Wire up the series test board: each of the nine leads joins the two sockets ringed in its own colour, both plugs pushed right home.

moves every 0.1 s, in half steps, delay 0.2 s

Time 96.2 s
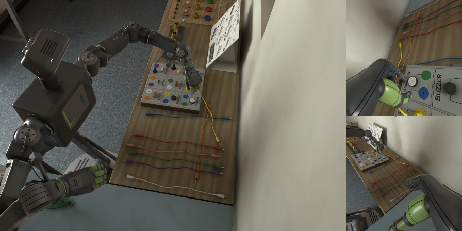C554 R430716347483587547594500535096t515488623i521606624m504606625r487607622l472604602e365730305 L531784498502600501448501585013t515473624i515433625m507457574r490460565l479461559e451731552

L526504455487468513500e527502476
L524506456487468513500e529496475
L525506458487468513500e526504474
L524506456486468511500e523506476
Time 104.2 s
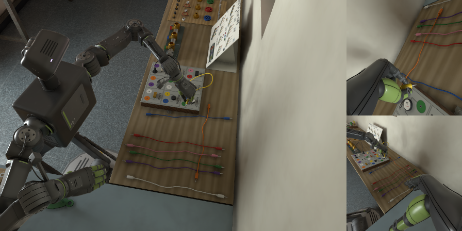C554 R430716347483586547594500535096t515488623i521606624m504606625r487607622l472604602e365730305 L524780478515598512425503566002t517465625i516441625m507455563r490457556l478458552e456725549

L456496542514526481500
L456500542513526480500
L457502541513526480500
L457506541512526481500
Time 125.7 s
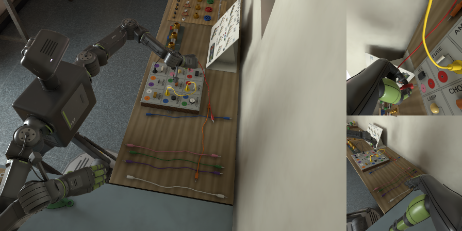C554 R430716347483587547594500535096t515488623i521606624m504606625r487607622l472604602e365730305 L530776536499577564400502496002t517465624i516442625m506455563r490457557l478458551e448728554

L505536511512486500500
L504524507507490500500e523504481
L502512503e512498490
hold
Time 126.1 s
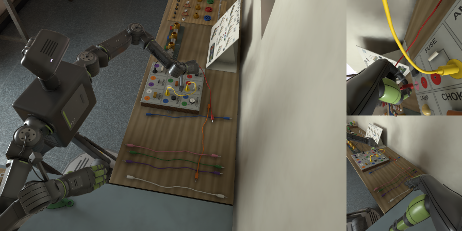C554 R430716347483587547594500535096t515488623i521606624m504606625r487607622l472604602e365730305 L531786539490570570401502483002t517465624i516442625m506455563r490457557l478458551e455731549

L497498502500500500500
hold
hold
hold
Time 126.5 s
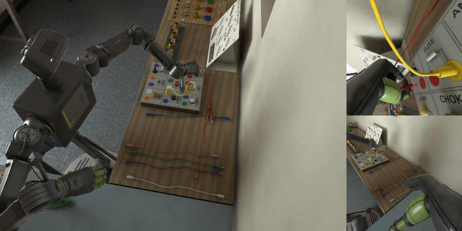C554 R430716347483587547594500535096t515488623i521606624m504606625r487607622l472604602e365730305 L531787540489570571402502482002t517465624i516442625m506455563r490457557l478458551e457731548

L499502498503500501500t500495498m500501501
L501508494505500504500i501506498
L501512494506500506500t500495499m500501502l501501501
L501510497503500505500i500505499r500501501
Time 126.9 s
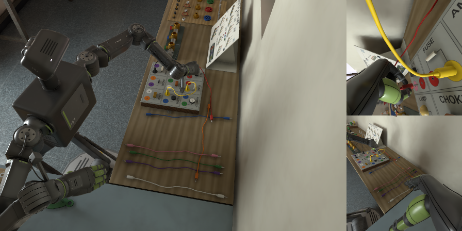C554 R430716347483587547594500535096t515488623i521606624m504606625r487607622l472604602e365730305 L532788539488568572402501482002t516465624i516442625m506456564r490457557l478458551e458731547

L499508498i500504499
L497506499m500500501
L498504501l500500501
L498502501r500500501
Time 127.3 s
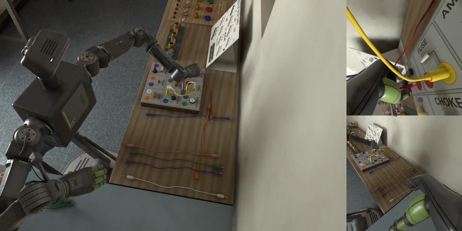C554 R430716347483586547594500535096t515488623i521606624m504606625r487607622l472604602e365730305 L532791539486567573402499482001t516465624i516442625m506456565r490458558l479459552e459732546

L498502501
L498502501
hold
L496500500
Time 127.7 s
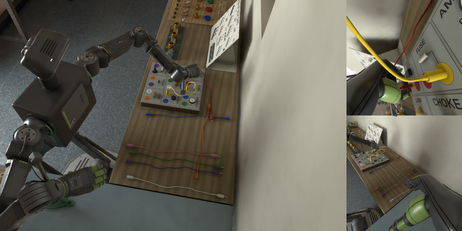C554 R430716347483587547594500535096t515488623i521606624m504606625r487607622l472604602e365730305 L532792539486567573402499482001t516465624i516441625m506456565r490458559l478459553e459732546

L496502498
hold
L499502498
L500502500
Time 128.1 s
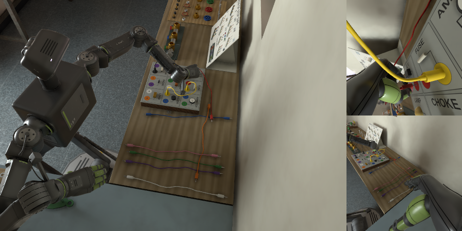C554 R430716347483587547594500535096t515488623i521606624m504606625r487607622l472604602e365730305 L532792539486567573402499482001t516465624i516441625m506456565r490458559l478459553e459733546

L499500503
Li501506498m500500501
Lt502494498i501507497m500499500r499500499
Lt502492498i501508497m500499499r499499498l500499499
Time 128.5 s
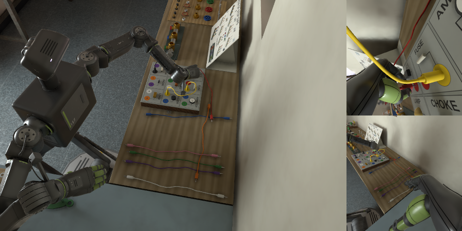C554 R430717347483586547594500535096t515488623i521606624m504606625r487607622l472604602e365730305 L532792539486567573402499482001t516465624i516441625m506456565r490458559l478459553e460733545

Lt502491497i502509497m500499498l500499498
Lt502495499i501505499
Lt501496499i500504499l501500500
L497500502t501494498i500507498m500501501
L497502502t501492497i501508497m500501500
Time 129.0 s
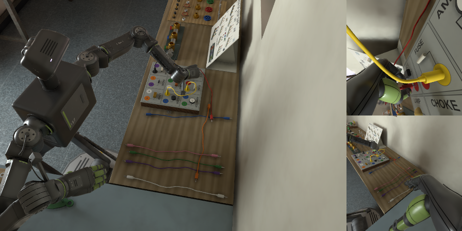C554 R430716347483586547594500535096t515488623i521606624m504606625r487607622l472604602e365730305 L532792539486567573402499482001t516465624i516442625m506455564r490457557l478458552e460733545

L497504502501500502500t502493498i501507498
Lt502492498i501508498m500499499l500500499
Lt501491497i501509497r500500499
Lt501490497i501510496
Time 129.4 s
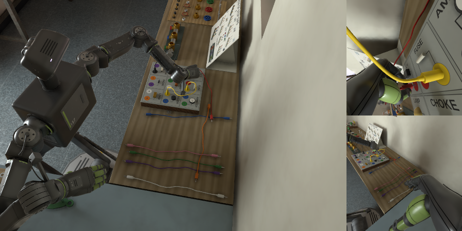C554 R430716347483586547594500535096t515488623i521606624m504606625r487607622l472604602e365730305 L532793539486567573402499482001t516465624i516442625m506456564r490457557l478458552e460733545

Lt501489497i502511496m500500499
L497494502490500499500t501494498i501506498
L497488507475500494500t500500499i500500501m500500501
L496484509465500494500t500502500i500497500m500500501
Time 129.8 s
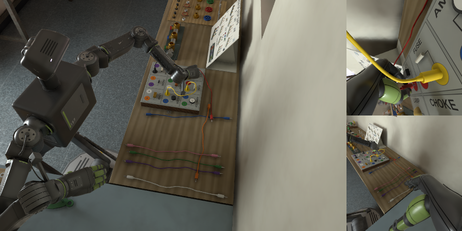C554 R430717347483586547594500535096t515488623i521606624m504606625r487607622l472604602e365730305 L532793539486567573402498482001t516465624i516442625m506455563r490457556l478458551e459733546

L495480510462498493500t500503500
L496480512461498491500
L498480511461500491500
L498480511462500493500
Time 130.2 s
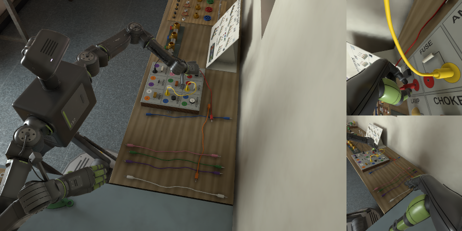C554 R430716347483587547594500535096t515488623i521606624m504606625r487607622l472604602e365730305 L531791540488582556402498482004t517467624i516440625m506455564r490457556l478458551e453731551

L496482509462500493500
L496486509472500494500t499501500i499499500m500500502r500501502l500501502
L498492504486500497500m500503504r500502506l500501503
Lm500501504r500500505l501503504
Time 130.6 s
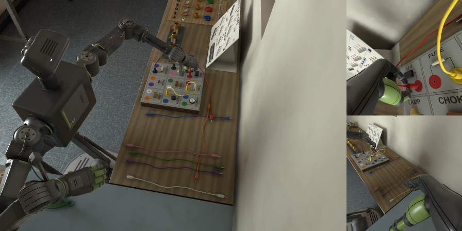C554 R430716347483587547594500535096t515488623i521606624m504606625r487607622l472604602e365730305 L531788541494595531402499482006t517468624i516439625m506455564r490457556l478458551e443729557

Li500499500r500500503l501501505
Lt499501500m500500502r500500502
Lm500500502r500500502l500499503
Lm500500502r500500502l500500502
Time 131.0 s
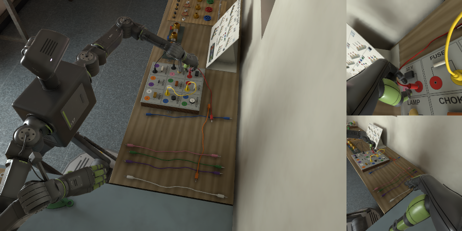C554 R430716347483587547594500535096t515488623i521606624m504606625r487607622l472604602e365730305 L531787541495597525402500482007t516469624i515438625m507456568r490458562l478461556e441728558

L497498499m500500502r500500502
Lm500500502
Lm500500502r500501501l501500501
Lm500500502r500501501
Lm500500502
Lt500496501i500503501m499500502
L498500501497500499500
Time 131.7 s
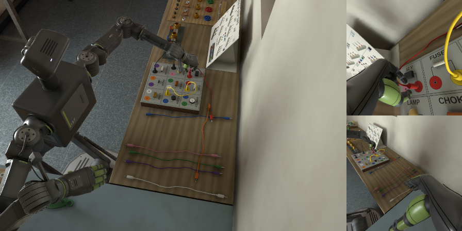C554 R430716347483587547594500535096t515488623i521606624m504606625r487607622l472604602e365730305 L531788541495597525402500482007t515469624i515437625m507457572r490460565l479461560e441728558

L499500503494500499500t500496500i500504500
hold
L499498503497500499500t500493498i501507498m500499500l500500499
L498498501t500497500i501503500m500499501l500501500
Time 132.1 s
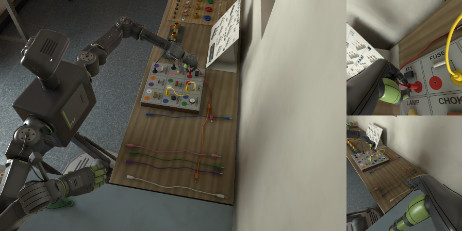C554 R430716347483587547594500535096t515488623i521606624m504606625r487607622l472604602e365730305 L531788541496597522402500482002t515465625i516441626m506457574r490460566l479461560e441728559

L497500499t500495498i501505498m501500500l500500499
L498500497t501490496i502511496m500500497r500500497l501500497
L497502495t501493498i501507498
L497508495i501507498m500500497r500500497
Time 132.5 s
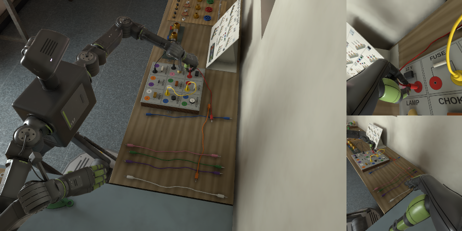C554 R430716347483587547594500535096t515488623i521606624m504606625r487607622l472604602e365730305 L531788541496598522402500482000t515462624i516444625m506456574r490460565l479461559e441728559

L497514495t501492498i501508498m500500497r500500497l501500498
L496518498t501490497i501509497m500500497l501500498
L496522500t501488496i502511496m500500497r500500497l500500498
L496528500t502487496i502513495m500500497r500499497l500500498
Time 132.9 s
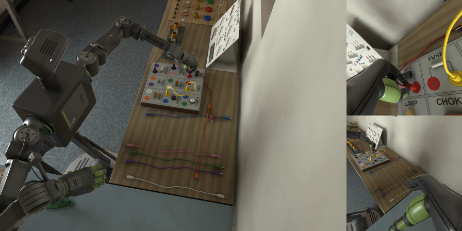C554 R430716347483587547594500535096t515488623i521606624m504606625r487607622l472604602e365730305 L531789540497598522402501482000t515461624i516445625m506456569r490460561l479461556e441728559

L496532500t502486495i502514494m500500497l500500498
L496530498t503486495i503515494m500500497r500499498l500499498
L493530497i503514495m500500497r500499498
Lm500500497l500499499
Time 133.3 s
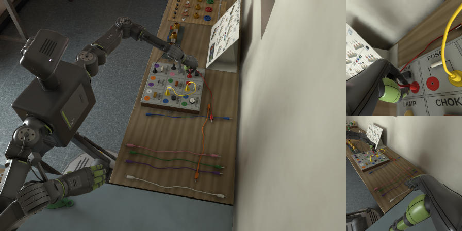C554 R429716347483587547594500535096t515488623i521606624m504606625r487607622l472604602e365730305 L531791541498598522402502482000t513460623i516445625m506456566r490459558l479460553e441729558

hold
Lt503487495m500499499r499499499l500499499
hold
L495528496t503488496i501513495
L495520496t502494498i500507497m500500502r500500502l500500501
L493510497t502505500i499496499m500501504r500501503l501501503
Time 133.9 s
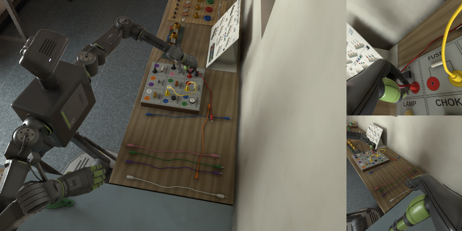C554 R429716347483587547594500535096t515488623i521606624m504606625r487607622l472604602e365730305 L531791541498598522402502482000t514460623i517445625m506454563r490458556l478459551e441729558

L494500499t502512501i499490500m500501506r500502508l501502507
L498492497t502514501i499489501m500502508r500501505l500501504
L500480488t500509501i499490501m500501507
L501468478i499496500m500501506r500500502l500500502
